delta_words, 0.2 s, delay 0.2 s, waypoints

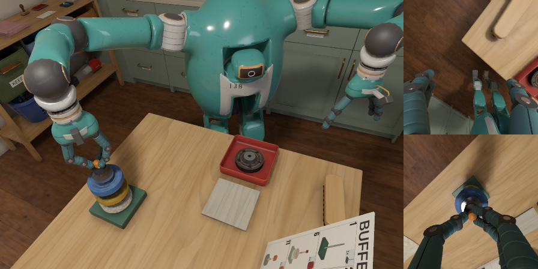R -299 487 415, 1 100 0, 88 0 48, 6, tips 0 -12 146, 12 10 146, -12 12 147. L 380 541 569, 0 100 0, -98 0 -22, 126, tips 0 75 145, 12 -74 147, -12 -74 147. Base. Camera 690, -6 71 71, 100 8 0

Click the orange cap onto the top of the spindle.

R right 0 close 6t500506498i500497499m500494498 L up 1 tipaway 0 B500500500
